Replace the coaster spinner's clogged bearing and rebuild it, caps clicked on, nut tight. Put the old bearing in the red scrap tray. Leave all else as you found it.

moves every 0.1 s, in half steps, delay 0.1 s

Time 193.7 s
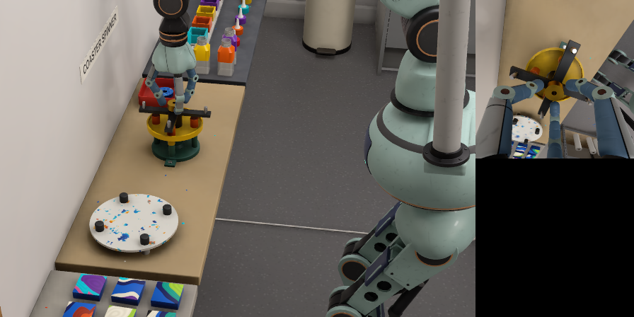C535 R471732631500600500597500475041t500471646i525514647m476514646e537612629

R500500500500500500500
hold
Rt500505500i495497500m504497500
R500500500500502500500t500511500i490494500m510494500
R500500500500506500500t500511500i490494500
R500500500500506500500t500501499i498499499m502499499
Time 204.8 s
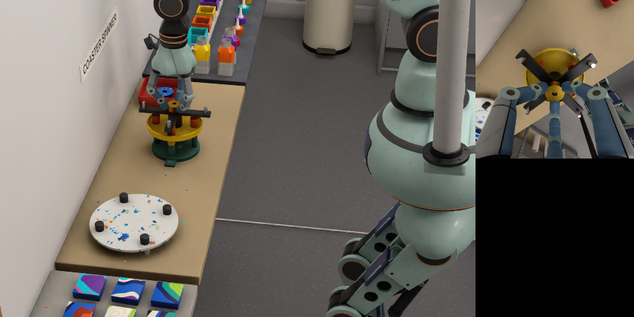C535 R471733631500600500598500520025t500479646i518510645m483510645e536613629

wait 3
R500496500
hold
hold
Rt500506497i492495496m508495496
R500496500500498500500t500499500i499500500m501500500
R500496500500488500500t500498500i502501500m498501500
R500498500500474500500t500496500i503502500m497502500
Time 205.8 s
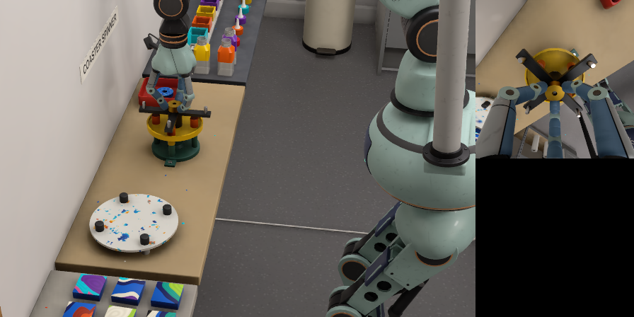C535 R471733631500600500597500523028t500478646i519511646m482511646e536612629

R500500500500440500500i503501500m497502500
R500500500500408500500m498501500
R500500500501396501500
R500500500501390501500t500499500i501501500m498501500
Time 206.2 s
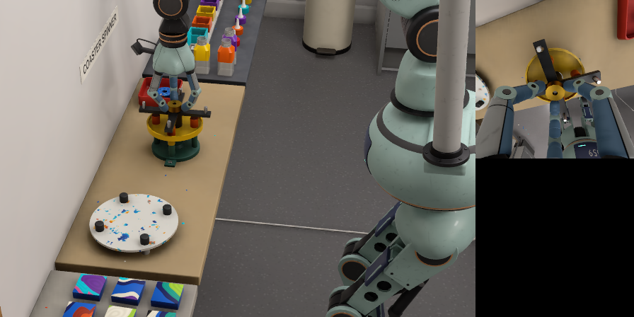C535 R470732631500600500574500567034t500474646i522512646m479512646e536612629

R501500499500392500500t500498500i502501500m498501500
R500500500500390500500i502502500m498501500
R501500501500390500500t500498501
R501500501501388501500m499501501
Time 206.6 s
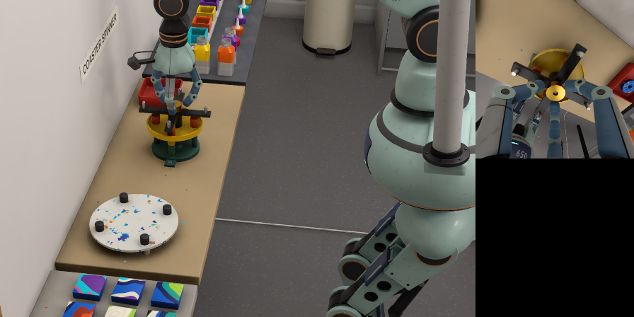C535 R470732631500600500502500600038t500472646i524514646m477513646e537612629

R500500500501390501500
R499500499500392500500
R500500500500388500500
R500500500501390501500
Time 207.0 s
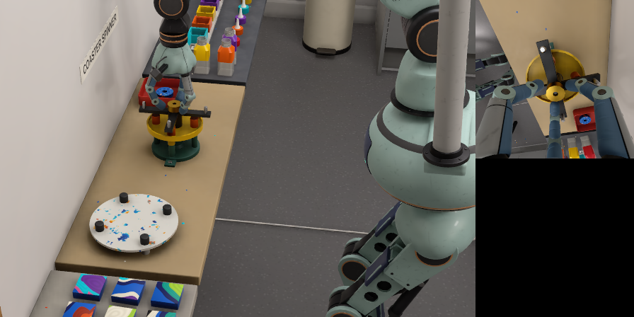C535 R470732631500600500428500570040t500471647i524514646m476514647e537612629

R500500500501390501500
R500500500500390500500
R500500500501390499500
R500500500501392501500
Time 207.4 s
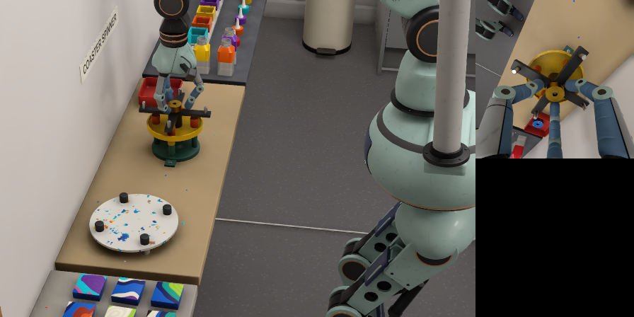C535 R471732631500600499400500494040t500471647i524514646m476514647e537612629

R500500500501392501500
R500500500501390501500
R500500500501390501500
R500500500500390500500
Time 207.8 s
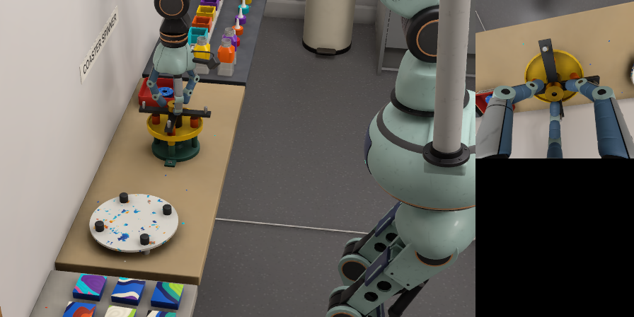C535 R471732631500600500436499423040t500471647i524514646m476514647e537612629

R500500500501392499500
R500500500501390501500
R500500500501392501500
R500500500501390501500
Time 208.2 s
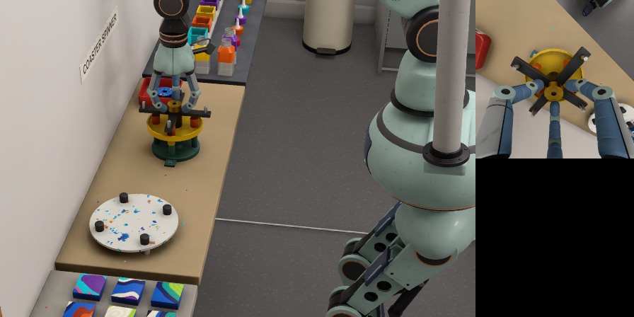C535 R471732631500600499511499401040t500471647i524514646m476514647e537612629

R500500500501388501500
R500500500501390501500
R500500500501392501500
R500500500500398500500
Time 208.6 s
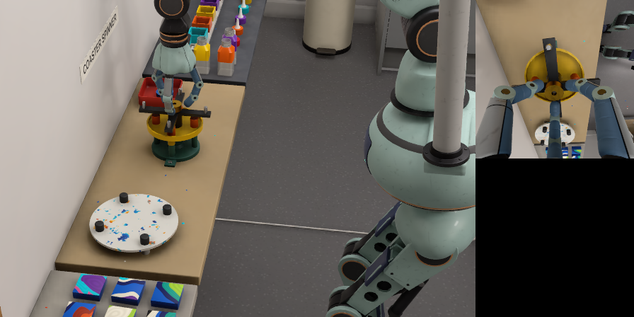C535 R471732631500600500580500440040t500471647i524514646m476514647e537612629

R500500500500436500500
hold
hold
R500500500500500500500
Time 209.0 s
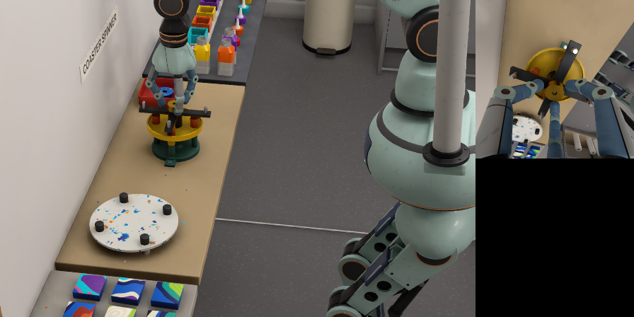C535 R471732631500600499597500475040t500471647i524514646m476514647e537612629

hold
Rt500506500i496497501m506496500
R500500500500502500500t500512500i491494501m511494500
R500500500500504500500t500512500i490494500
R500500500500506500500t500501499i494497499m506497499
R501500499500516500500t500505498i494496497m505496497
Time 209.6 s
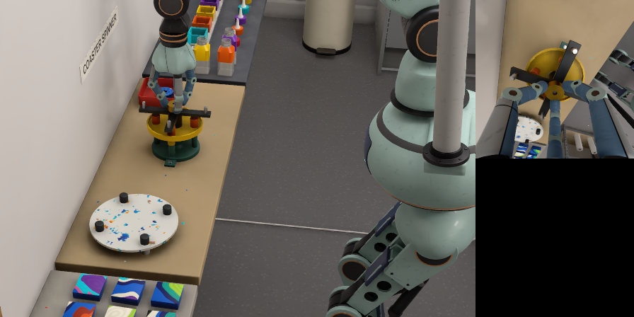C535 R470732631500600499596500474027t500479648i519511648m483511648e537612629

R500502500500552500500t500511495i487492493m512492493
R500500500500588500500t500517492i480490489m518489489
R500500500499604499500t500517491i480489488m518488488
R500500500499610499500t500517492
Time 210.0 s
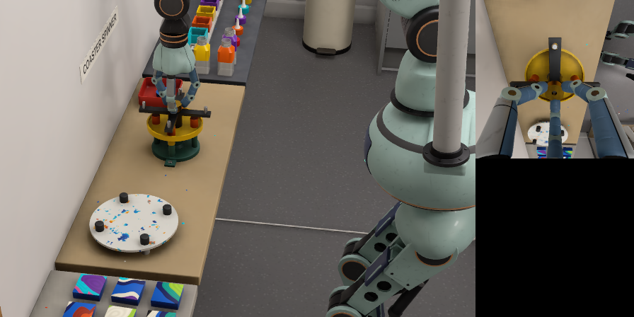C535 R470733631499600500575500434025t500479647i518510647m484510647e537612629

R501498501499612499500t500516493
R501498501499610499500m517487489
R503498500499610499500
R503498500499610499500
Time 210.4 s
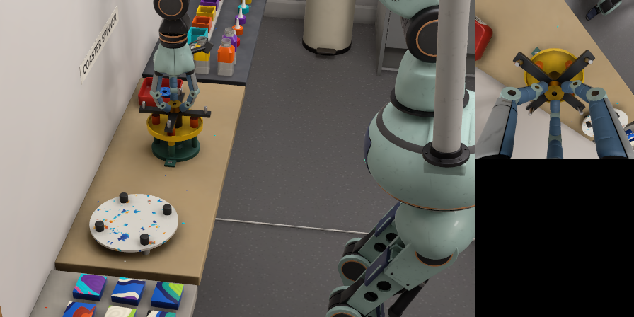C535 R470733631500600500502500400024t500479646i518510647m484510647e537612629

R503498500499612499500
R503498500499612499500
R503498500499612499500
R503498500499612499500
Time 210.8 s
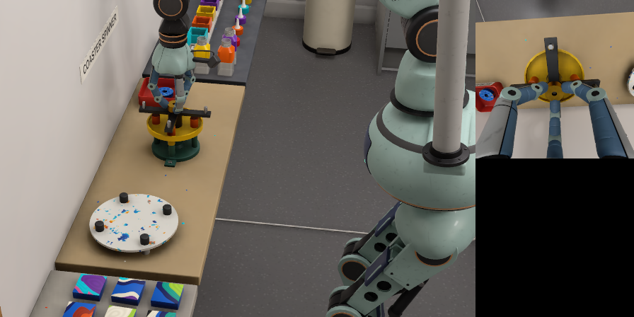C535 R470733632500600500428500431024t500479646i517511647m483510647e536612629

R501498499499612499500
R501498499499612499500
R503498497500610500500
R503498497500612500500
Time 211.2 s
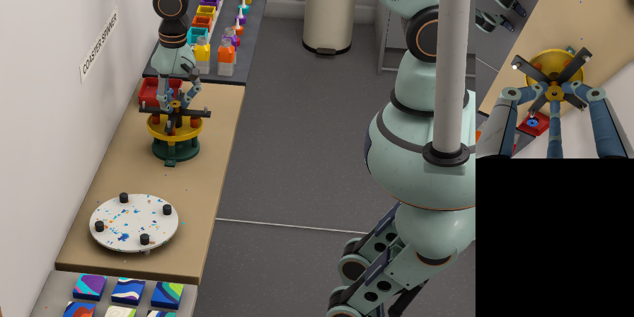C535 R470733632500600500400500506024t500480646i517511647m483510647e536613629

R503498497497612500500
R501500499497610500500i483487489m518486489
R501498499499612499500
R501498499500610500500
